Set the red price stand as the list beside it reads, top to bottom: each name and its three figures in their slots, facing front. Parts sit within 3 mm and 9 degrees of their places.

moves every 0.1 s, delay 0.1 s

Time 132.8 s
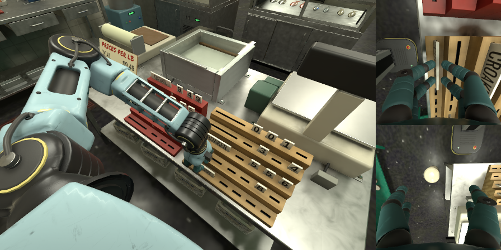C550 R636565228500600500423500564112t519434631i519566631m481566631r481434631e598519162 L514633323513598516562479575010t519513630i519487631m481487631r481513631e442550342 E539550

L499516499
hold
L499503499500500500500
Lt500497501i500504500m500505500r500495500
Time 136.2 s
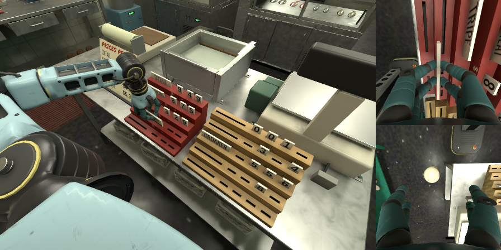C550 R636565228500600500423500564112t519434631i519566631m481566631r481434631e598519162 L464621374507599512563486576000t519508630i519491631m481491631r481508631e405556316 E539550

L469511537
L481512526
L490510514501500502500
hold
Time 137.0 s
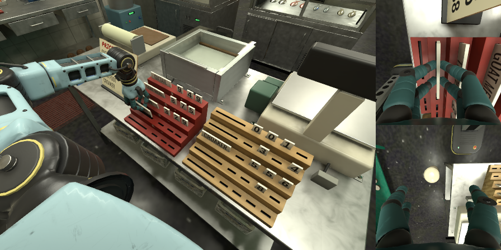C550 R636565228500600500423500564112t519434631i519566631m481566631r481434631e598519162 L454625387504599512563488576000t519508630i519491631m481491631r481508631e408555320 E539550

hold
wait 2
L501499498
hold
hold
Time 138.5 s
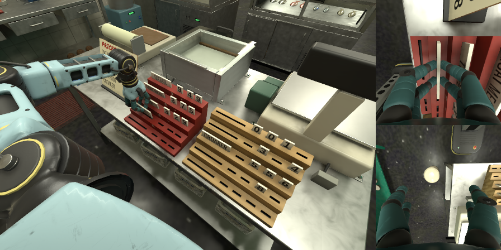C550 R636565228500600500423500564112t519434631i519566631m481566631r481434631e598519162 L454628387504599510563490577000t519508630i519492630m481492631r481508631e409554321 E539550

L500507499499500498500
L499507499499500497500
L499506500499500496500
L498504499
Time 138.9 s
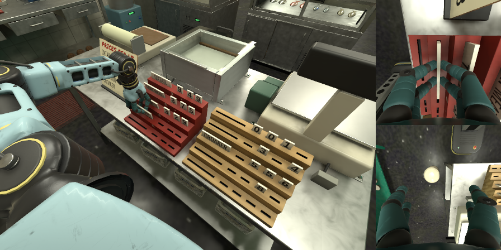C550 R636565228500600500423500564112t519434631i519566631m481566631r481434631e598519162 L454630387507599508563489577000t519508630i519492630m481492631r481508631e409554321 E539550

hold
L499500499
hold
hold
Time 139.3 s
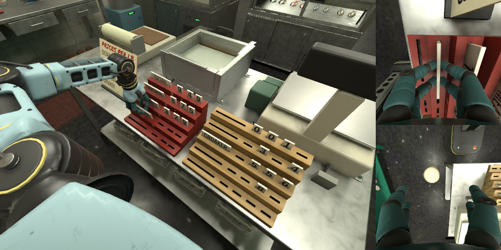C550 R636565228500600500423500564112t519434631i519566631m481566631r481434631e598519162 L454631387508599508563489577000t519508631i519492630m481492631r481508631e409554321 E539550

hold
Lt500493497i500513493m500514493r500487494
L500499499501500499500t500498499i500504498m500504498r500496498
L499498498504500497500t500501500i500499500m500499500r500501500
L499495497506500496500t500503500i500497500m500497500r500503500e491506487
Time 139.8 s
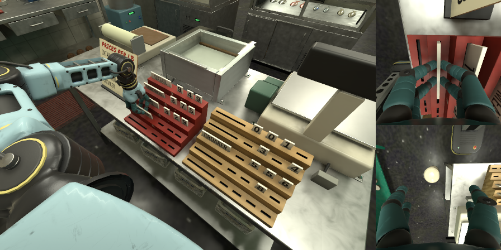C550 R636565228500600500423500564112t519434631i519566631m481566631r481434631e598519162 L454631387509599509563487577003t519509631i519490631m481490631r481509631e408555320 E539550

L498489497505500496500t500505500i500495500m500494500r500506500e490507486
L500483496t500507500i500494500m500493500r500507500
L506478490t500505500m500495500r500505500
L515476482m500498500
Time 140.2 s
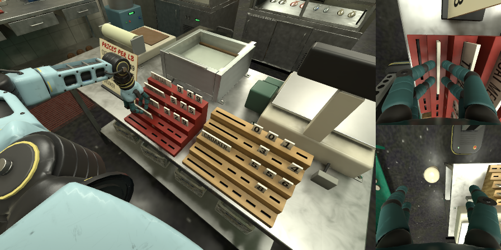C550 R636565228500600500423500564112t519434631i519566631m481566631r481434631e599519162 L454627386512598513562482576015t519516631i519485631m481484631r481515631e405557316 E539550

L531476474i500499500
L544479467t500497500i500503500m500503500r500497500
L554484463500500500500t500497499i500505498m500506498r500494498
L560487462t500497500i500503500m500503500r500497500
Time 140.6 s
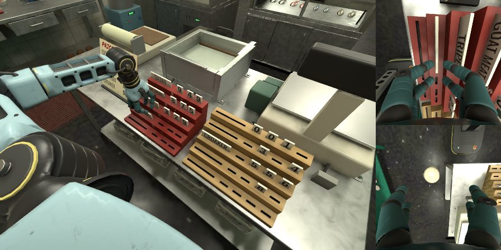C550 R636565228500600500423500564112t519434631i519566631m481566631r481434631e599519162 L463620378512598514562482576014t519515631i519485631m481485631r481515631e405557315 E539550

L562490462t500497499i500506498m500506498r500494498
L563491462t500499501i500500501m500499501r500501501
L563492461500501499500t500497499i500505498m500506498r500494498
L563492461t500502501i500498501m500498501r500502501
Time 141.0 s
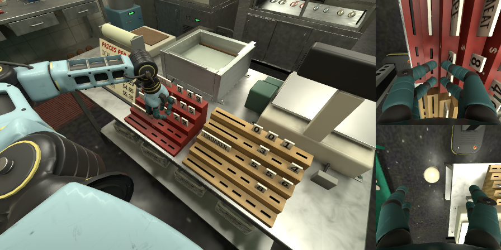C550 R636565228500600500423500564112t519434631i519566631m481566631r481434631e598519162 L485617365512598514562481576007t519512631i519489630m481489630r481511630e411553323 E539550

L563491462t500501501i500498501
L563491462500500499500e544483534
L563491462e549481533
L563492461
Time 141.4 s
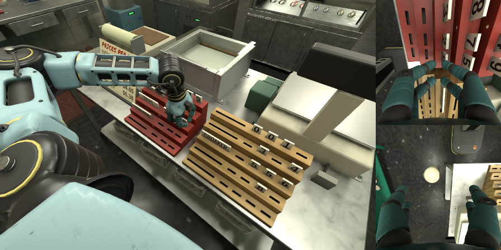C550 R636565228500600500423500564112t519434631i519566631m481566631r481434631e598519162 L503615354512598515562481576009t519513631i519488631m481488631r481512631e420551331 E539550

L562492462
L562491462500500500500
L562491462
L563491462
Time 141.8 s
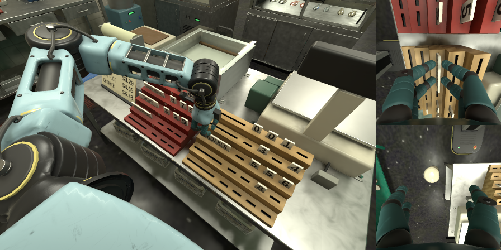C550 R636564228500600500423500564112t519434631i519566631m481566631r481434631e598519162 L523611342512598515562481576010t519513631i519487631m481488631r481512631e438544340 E539550

L563491462500501499500
L563491462e573489501
L563491462
L563491461501500499500
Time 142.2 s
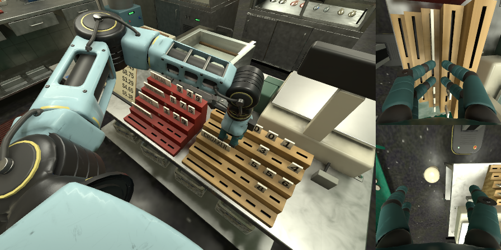C550 R636564228500600500423500564112t519434631i519566631m481566631r481434631e598519162 L542609330512598515563481575010t519513631i519487631m481488631r481512631e461540343 E539550

L563491461
L563491462
L563492463
L562494464
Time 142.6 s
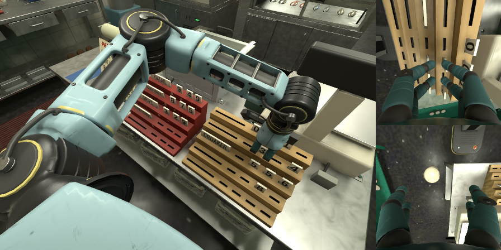C550 R636565228500600500423500564112t519434631i519566631m481566631r481434631e598519162 L562606318511598516563480575010t519513631i519487631m481488631r481512631e483538339 E539550

L558498467500500498500
L552503471
L539508480
L526511489
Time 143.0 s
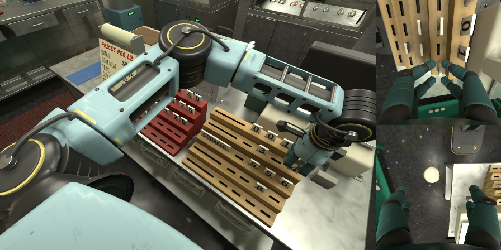C550 R636565228500600500423500564112t519434631i519566631m481566631r481434631e597519162 L582606307512598516563480575010t519513631i519487631m481488631r481512631e504541326 E539550

L513508496
hold
L501501500
hold
